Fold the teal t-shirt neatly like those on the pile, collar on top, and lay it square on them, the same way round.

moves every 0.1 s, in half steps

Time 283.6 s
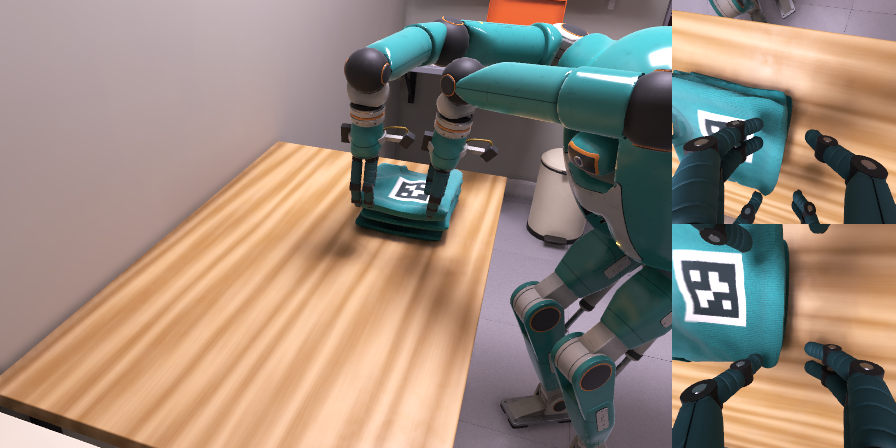C529 R520618485506599514477515404045t500468646i512530647m488530647e557560540 L548617477494598518478517404045t500532646i512469647m488469647e597550408

hold
hold
R500496500t500496500i500504500m500504500 L500498500t500504500i500496500m500496500
R500490502498500500500t500488500i500512500m500512500 L500494500t500512500i500488500m500488500
R501482504496500501500t500480500i500520500m500520500 L501490498498502500500t500520500i500480500m500480500
R502476508494500499500t500475500i500525500m500525500 L501486496498504500500t500525500i500475500m500475500
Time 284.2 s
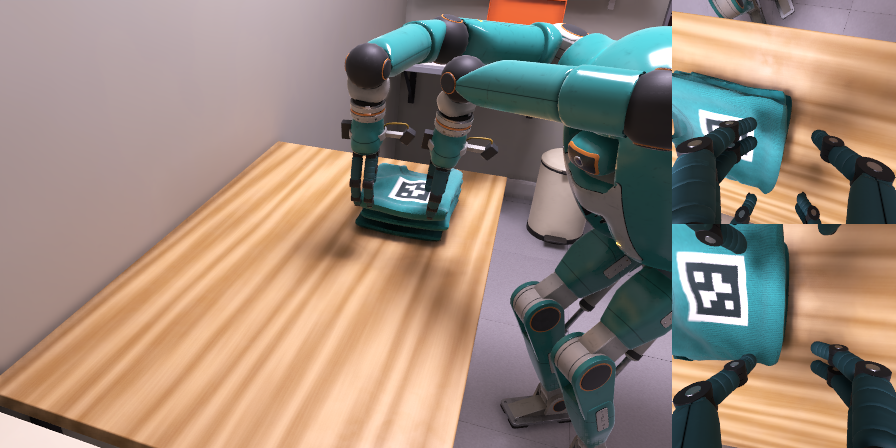C529 R520616485506599512477513404066t500457646i512541647m488541647e557559542 L548616477494598518477516404067t500543646i512459647m488459647e597549408

R505470511494498499500t500481500i500522500m500522500 L501482494498504500500i500478499m500478499
R506466517494496499500t500487499i500514499m500514499 L500478492496506501500t500513499
R509462520494494499500 L502476491497508503500
R510462526494494501500 L502476491497508503500m500498500
R514462534494492501500 L502478491496508501500i500499500
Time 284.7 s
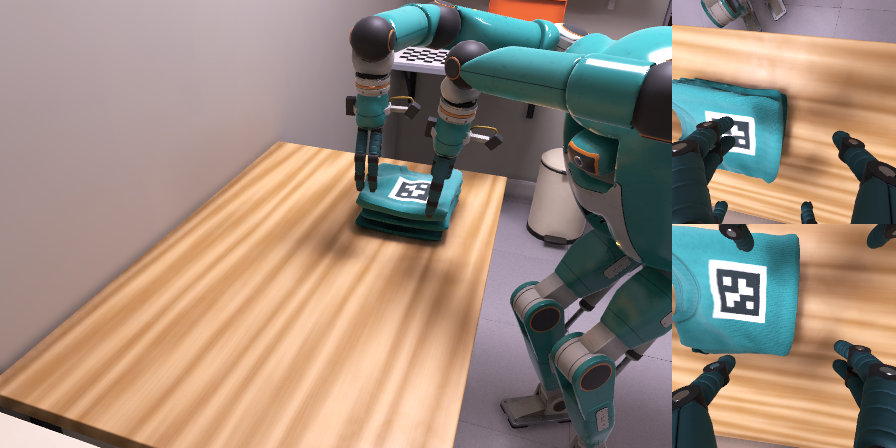C529 R521606490505600506480507402108t500437645i512562647m488563647e554553553 L549610475493599516471513405108t500563645i512437646m488437646e598546407

R518462541494490501500t500499500e492472563 L502476491496510501500t500501500
R524462550494486501500e495472573 L502476491496512501500
R530464559494484501500e499472581 L502478489496512501500
R535466568497482503500e502480586 L502480489497512503500
R538466575497480503500e507484591 L501480487495512503500
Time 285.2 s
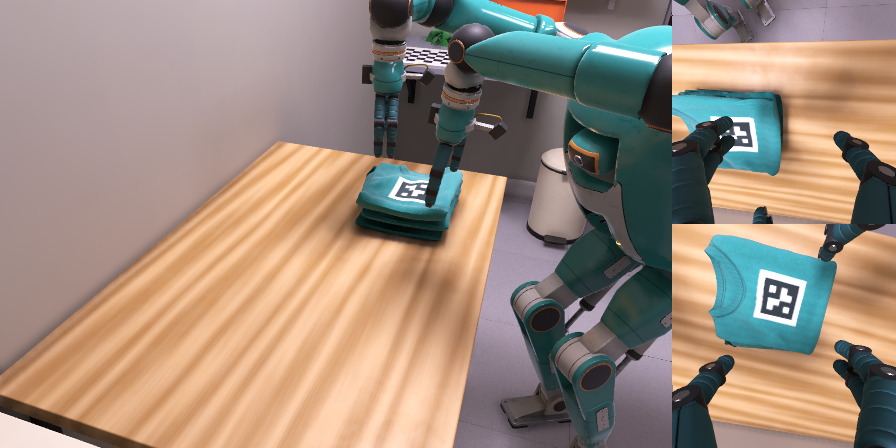C529 R528596504502600502494502400110t500436645i512563647m488563646e553547574 L549604472493599513461510408110t500564645i512437646m488437647e600544407

R541468577499478502500e513486591 L501478487494512501500
R543474576499478502500e517484582 L503480487494514501500
R541480570500478500500 L504480489497516503500
R540484566500478500500 L503480487496518501500
R541488560500478500500 L503480487494518501500
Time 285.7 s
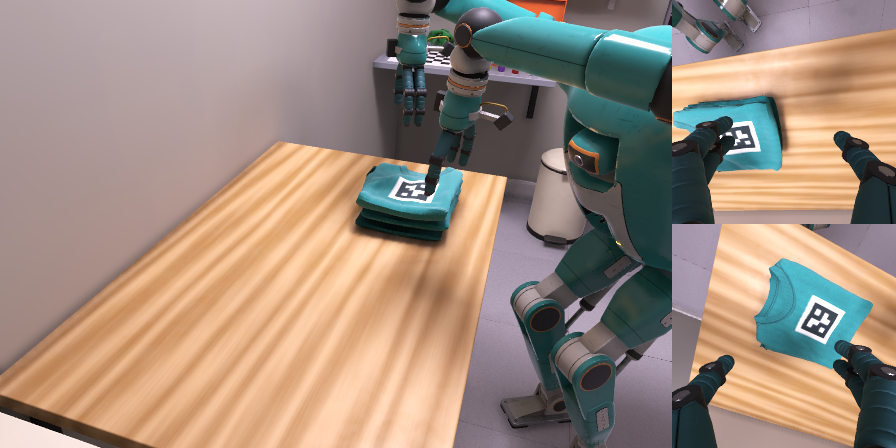C529 R539589524499600500514500401110t500436645i512563647m488563646e558543597 L550598469493599510448505415110t500564645i512437646m488437647e602542406

R542492558501480498500 L503482487495518503500
R542494556501480498500 L505482485495518503500
R545494553502478500500 L504482483494520501500
R549494550502478500500 L505482485494522501500
R548496548500480498500 L503484485494522501500
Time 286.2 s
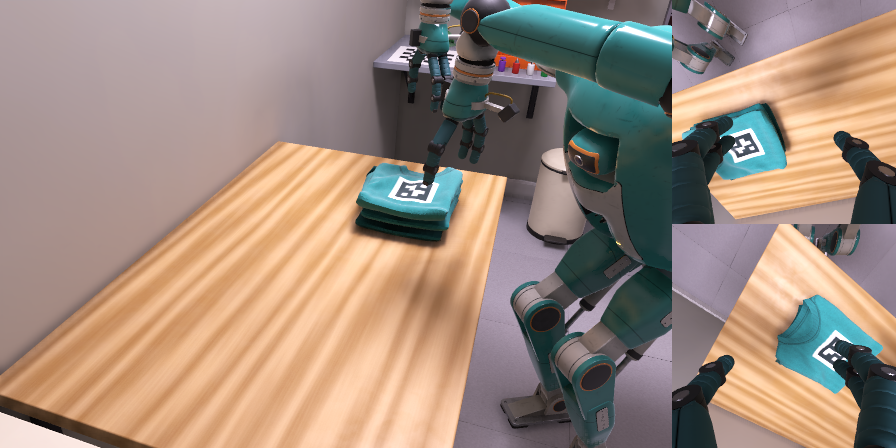C529 R551587539499600500534500406110t500436645i512563647m488563646e565544612 L551593465492600506433500426110t500564645i512437646m488437647e604540405

R548498544500480498500 L503484485494522501500
R547498540502480500500 L503486487496520501500e511490495
R541498533502484500500 L505488486496518501500
R533498527500488500500e527494528 L504492489496514501500
R523500519500490498500 L501494494496510501500
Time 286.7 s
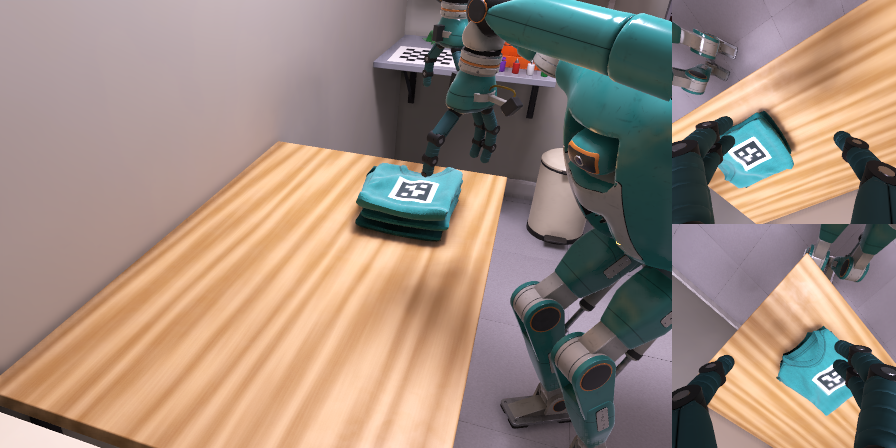C529 R563587549499600500549500413110t500436645i512563647m488563646e573544623 L552590461492600504421496439110t500564645i512437646m488437647e606539404

R515500511500494498500 L501496496498506500500
hold
L500500498
R500500500502500500500
hold
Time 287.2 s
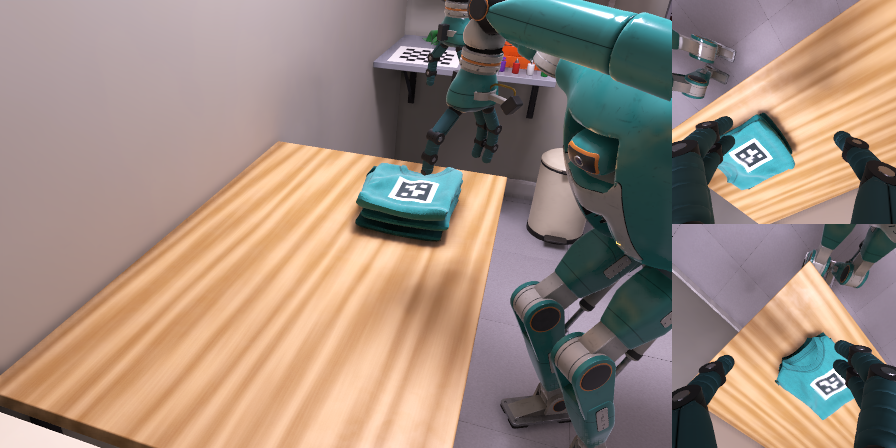C529 R565587551500600500551500414110t500436645i512563647m488563646e574543625 L552589460492600503419495441110t500564645i512437646m488437647e606539403

hold
R492500500500498500500
R481500498500494500500
R464502496500490500500
R448504496500486500500
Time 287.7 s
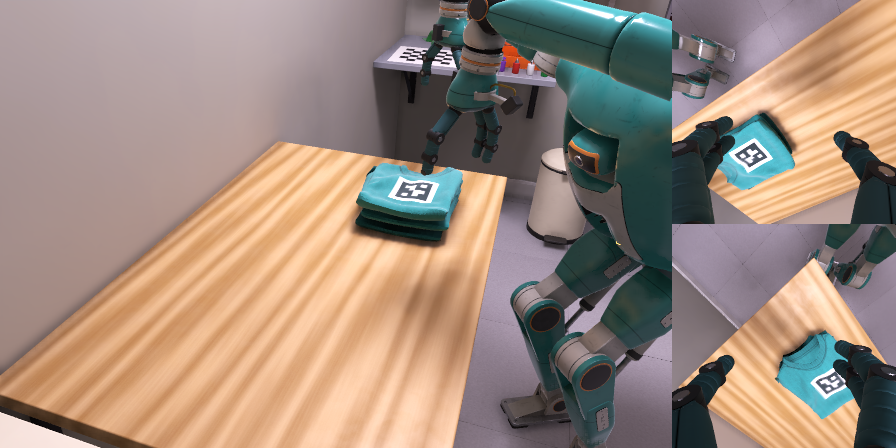C529 R560587551500600500555500416110t500436645i512563647m488563646e573544623 L552589460492600503419495441110t500564645i512437646m488437647e606539403

R435508495500482500500 L500500500
R426510493500480500500
R420512492500478502500e478508476
R418516491500476502500
R420516490500476502500
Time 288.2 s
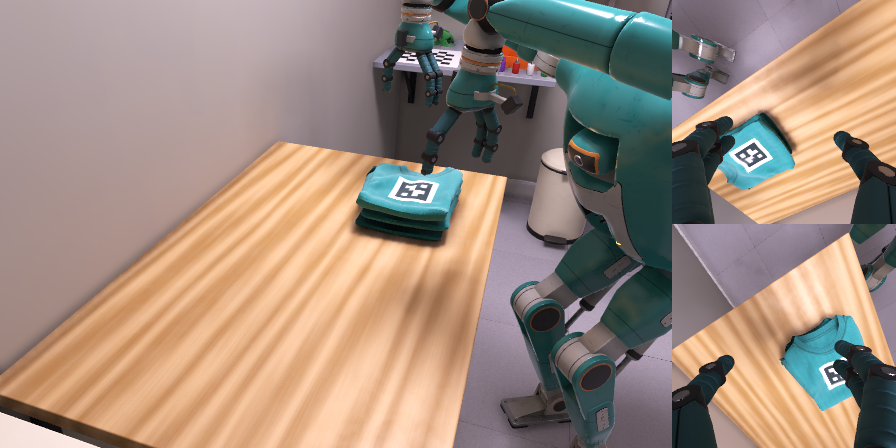C529 R540590548501600500570500429110t500436645i512563647m488563646e567547617 L552589460492600503419495441110t500564645i512437646m488437647e606538403

R423520489500478502500
R427522487499480502500
R433524485499480502500
R435528485500478502500
R432532483500480502500e479514464
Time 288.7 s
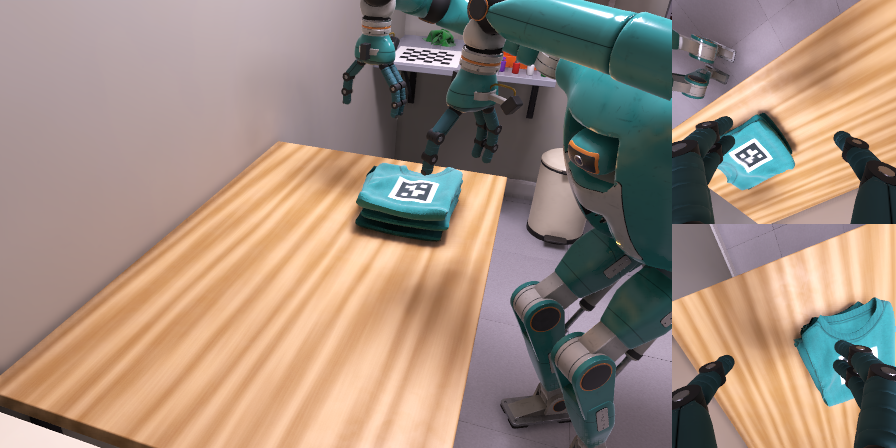C529 R521596545501600500583500444110t500436645i512563647m488563646e560553608 L552589460492600503419495441110t500564645i512437646m488437647e606538403

R432540483500480502500e478516460
R436542482500480502500e478522458
R442546483500482502500e480522460
R451546485500484502500
R464548486500486502500
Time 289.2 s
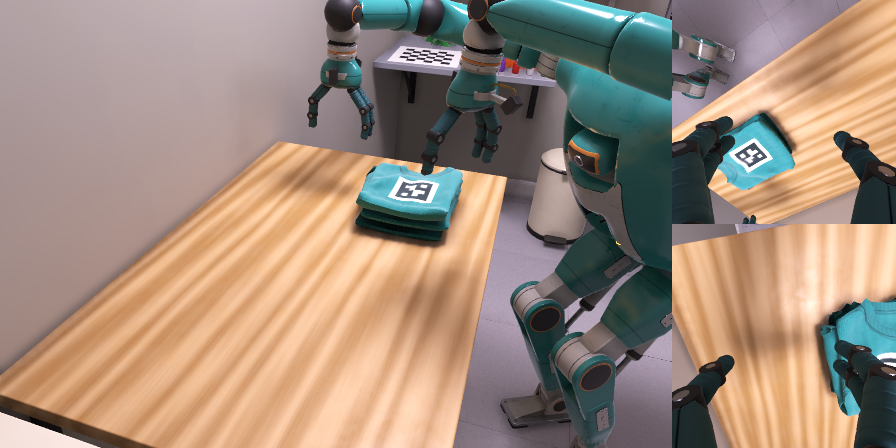C529 R505608540501600500592500460110t500436645i512563647m488563646e554558597 L552589460492600503419495441110t500564645i512437646m488437647e606539403

R477546489500490502500
R487544491498494500500
R494542493498496500500
R498540492500496502500
R499540494
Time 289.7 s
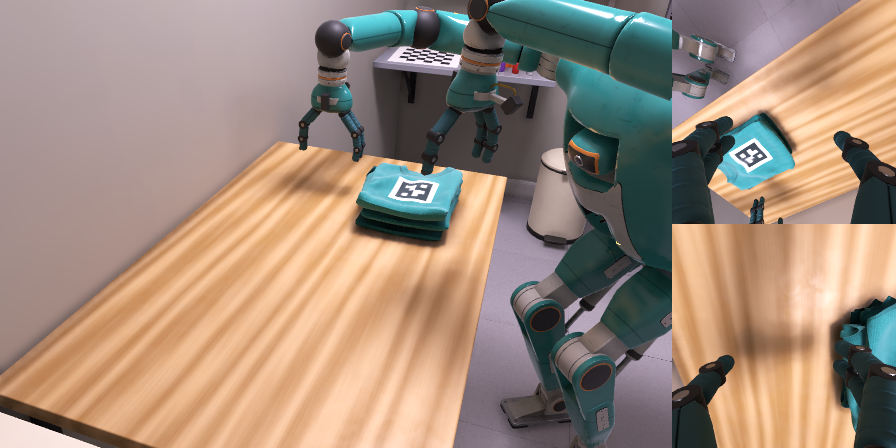C529 R501620537500600500594500466110t500436645i512563647m488563646e552564593 L552589460492600503419495441110t500564645i512437646m488437647e606539403

R499538494500498500500
R501536496
R501530498
R501526498
R502516500
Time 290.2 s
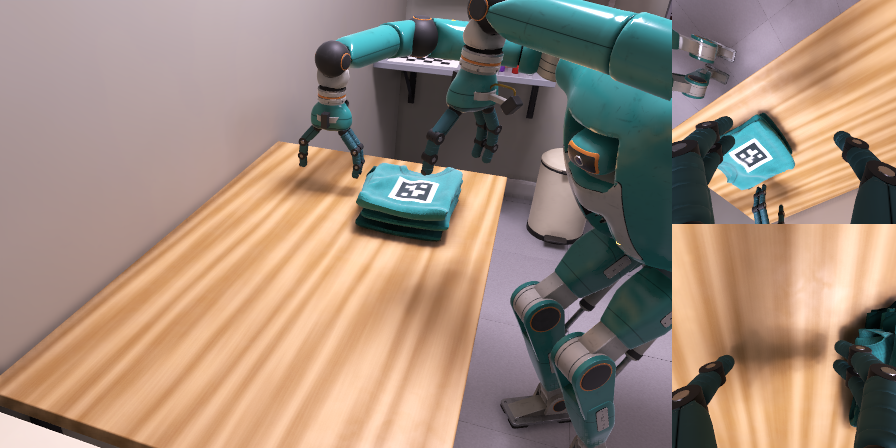C529 R501630536500600500594500467110t500436645i512563647m488563646e552569593 L552589460492600503419495441110t500564645i512437646m488437647e606539403

R500510500
Re500494500
R500502500
hold
hold
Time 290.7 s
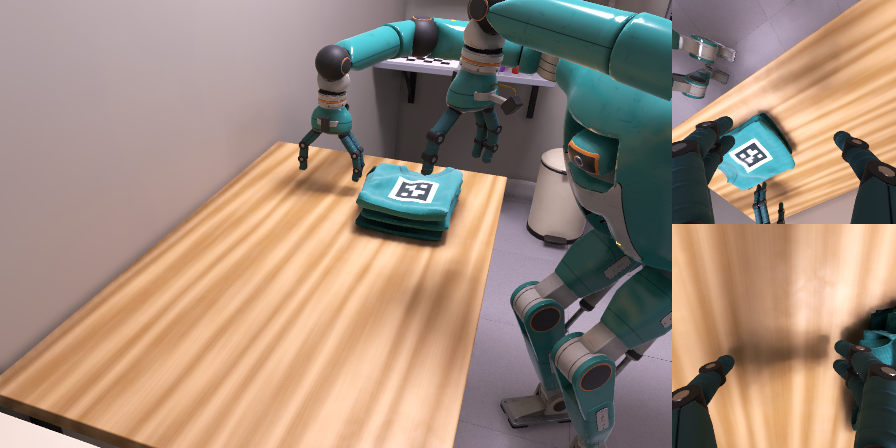C529 R501631536500600500594500467110t500436645i512563647m488563646e552568593 L552589460492600503419495441110t500564645i512437646m488437647e606539403

R504500499
R506500499
R510500500
R512500499
R514498499
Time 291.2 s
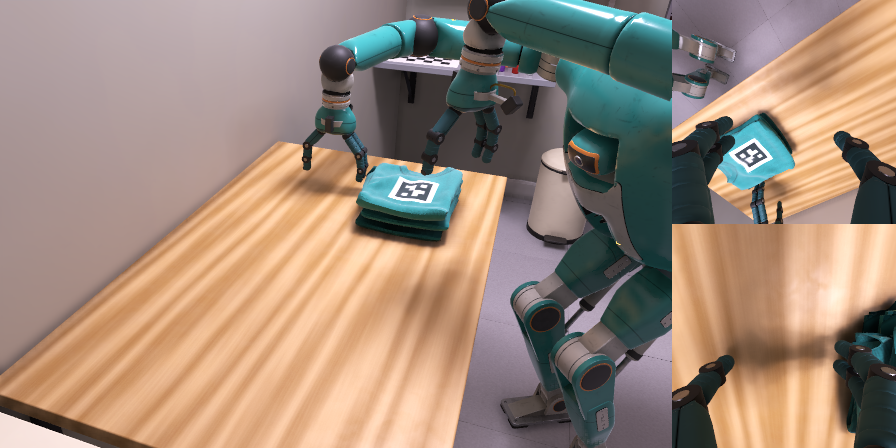C529 R504631536500600500594500467110t500436645i512563647m488563646e552568594 L552589460492600503419495441110t500564645i512437646m488437647e606539403

R514498499
R514498497
R514498497
R515498494
R515496494
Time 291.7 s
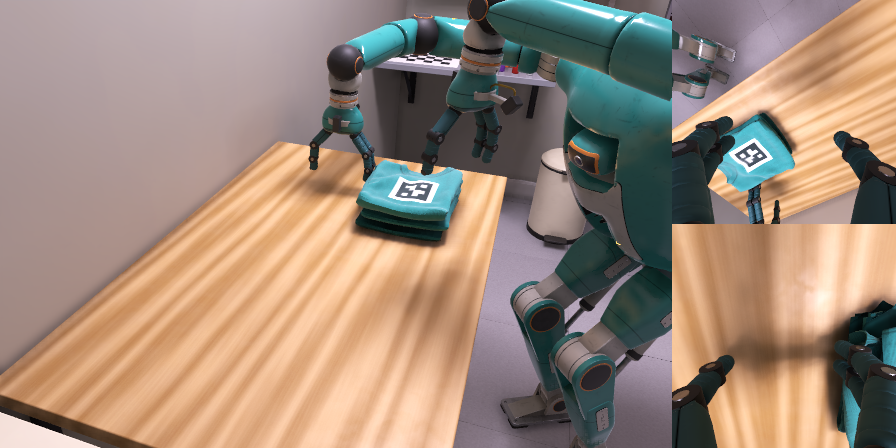C529 R508630535500600500594500467110t500436645i512563647m488563646e553568596 L552589460492600503419495441110t500564645i512437646m488437647e606539403

R515494494
R513494495
R510496498
R506496499i500501500
R504498499
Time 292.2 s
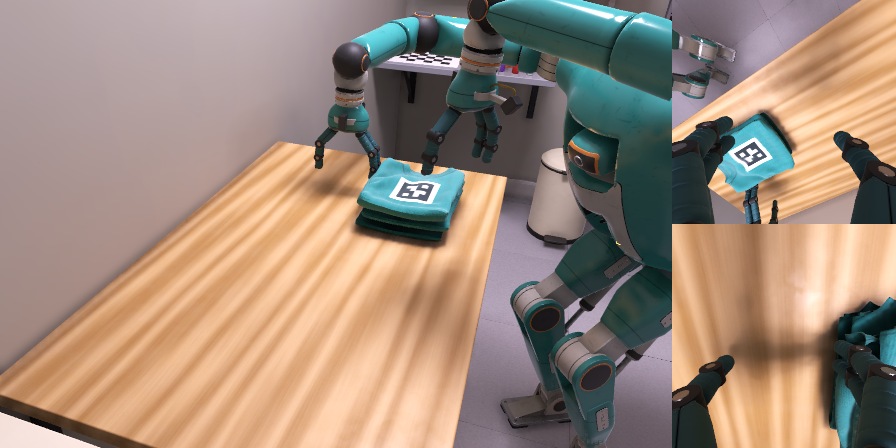C529 R510629534500600500594500467109t500436645i512562647m488563646e553567597 L552589460492600503419495441110t500564645i512437646m488437647e606539403

hold
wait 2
R498500500
R494500501
R486500503i500502499m500501500
R481500507i500501500
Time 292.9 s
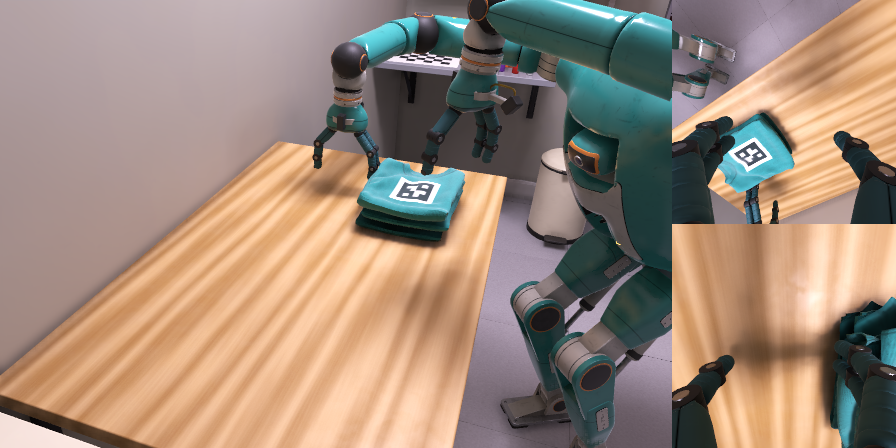C529 R509629535500600500594500467110t500436645i512563647m488563646e553567597 L552589460492600503419495441110t500564645i512437646m488437647e606539403

R480498509
R480498509
R481496509i500499500
R485494508
R494486510m500499500
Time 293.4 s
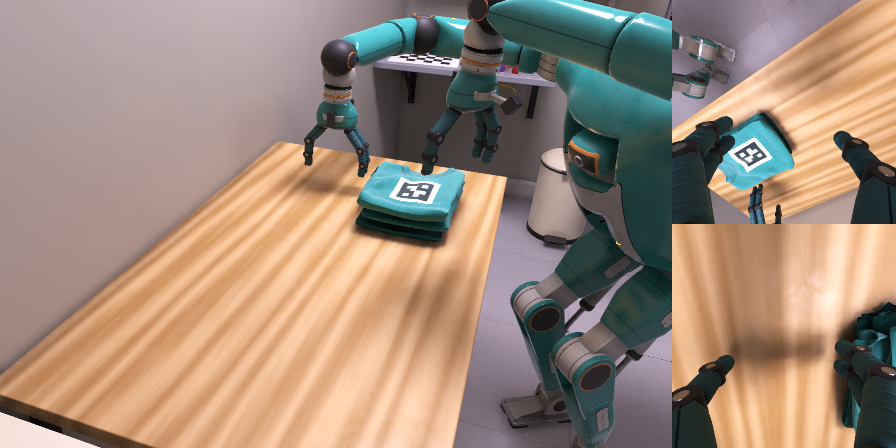C529 R504628537500600500594500467110t500436645i512563647m488563646e553568595 L552589460492600503419495441110t500564645i512437646m488437647e606539403

R501476512
R505460521
R507450529500502500500
R510442533500504500500e513468528
R512440534500504500500e515466529
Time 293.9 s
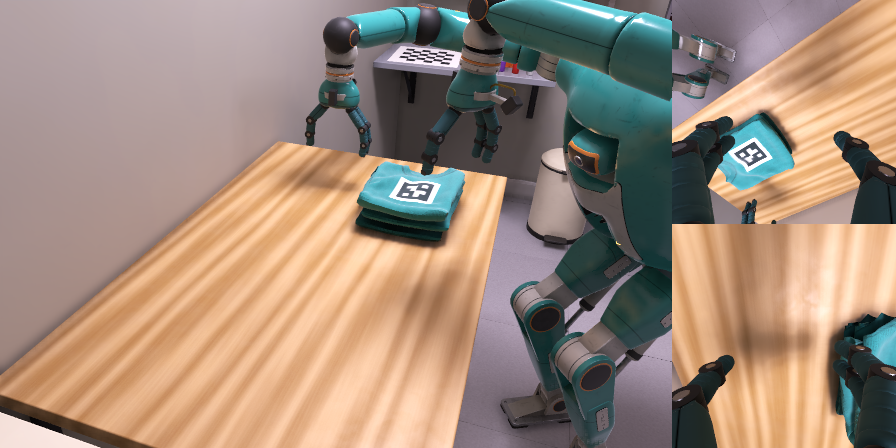C529 R505617543500600500594500466110t500436645i512563647m488563646e555562601 L552589460492600503419495441110t500564645i512437646m488437647e606539403

R515444536500504500500e518474533
R519452535500504500500e518474531
R529456534501506498500e520480534
R538454532500508500500e523476538
R551456531500508500500
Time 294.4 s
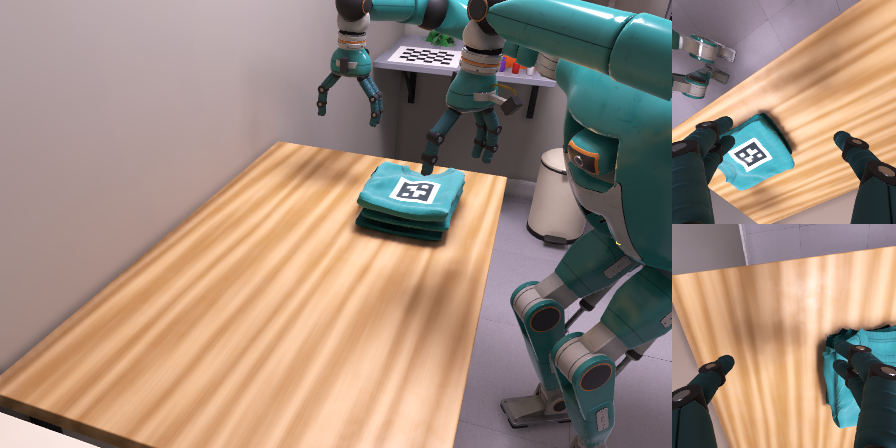C529 R512603553500600500592500461110t500436645i512563647m488563646e560555610 L552589460492600503419495441110t500564645i512437646m488437647e606539403

R557458534500508498500
R563460532500508498500
R567462529500508498500
R564468526501508498500
R555472524502506500500
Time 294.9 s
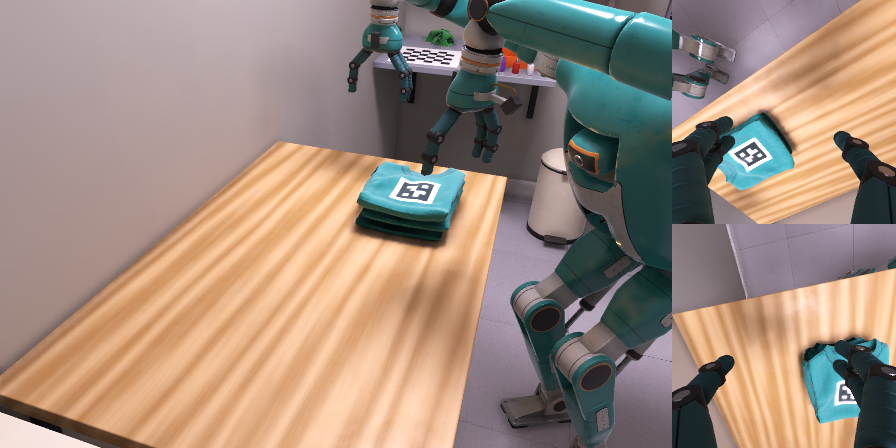C529 R529592561500600500589500454110t500436645i512563647m488563646e570550623 L552589460492600503419495441110t500564645i512437646m488437647e606538403

R539480517500504500500
R525488510500504498500
R514496505
hold
hold
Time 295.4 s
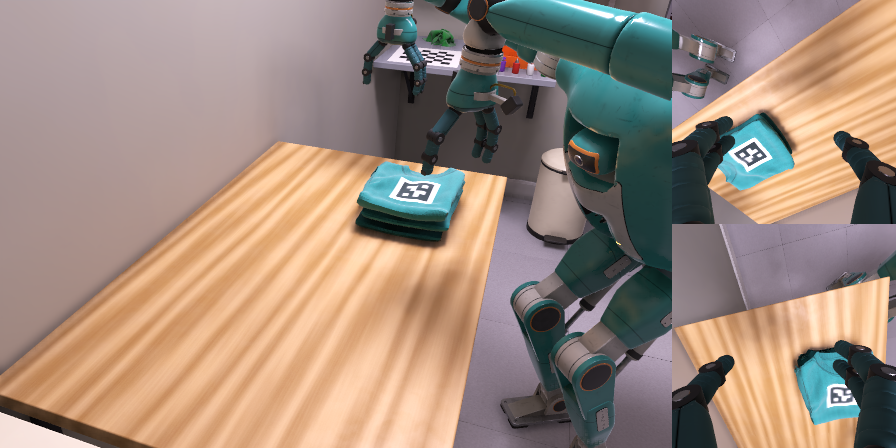C529 R535589564500600500587500451110t500436645i512563647m488563646e574549627 L552589460492600503419495441110t500564645i512437646m488437647e606538403

hold
hold
hold
hold
hold
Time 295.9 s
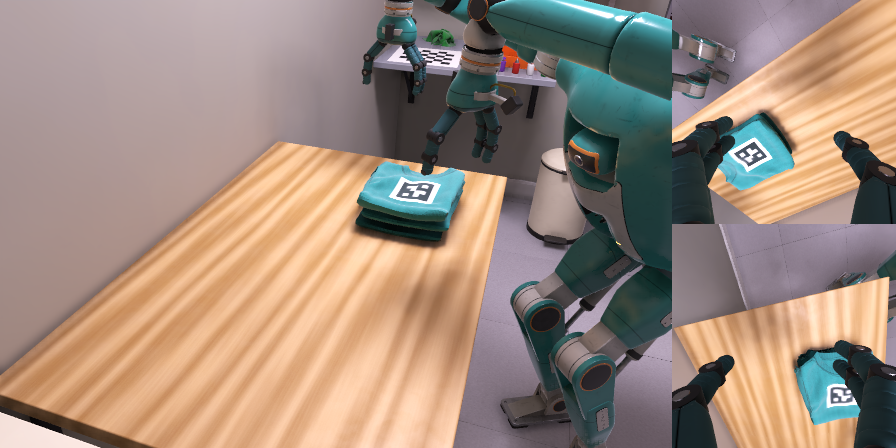C529 R535589564500600500587500451110t500436645i512563647m488563646e574549626 L552589460492600503419495441110t500564645i512437646m488437647e606538403

hold
hold
hold
hold
hold
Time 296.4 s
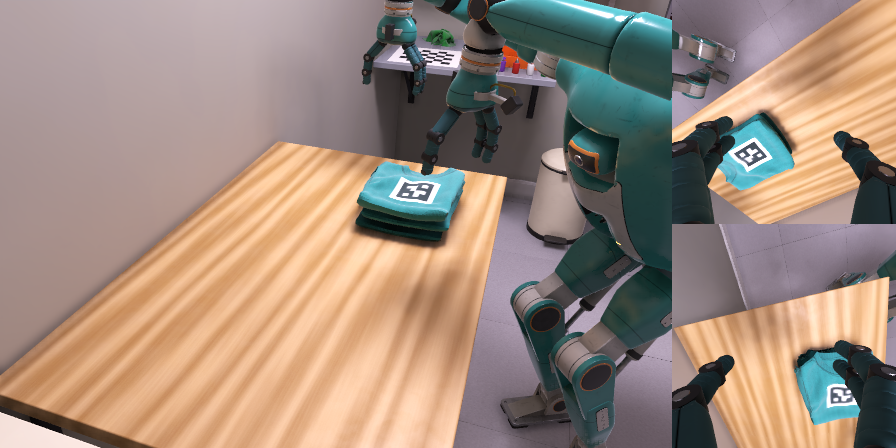C529 R535589564500600500587500451110t500436645i512563647m488563646e574549626 L552589460492600503419495441110t500564645i512437646m488437647e606538403

done
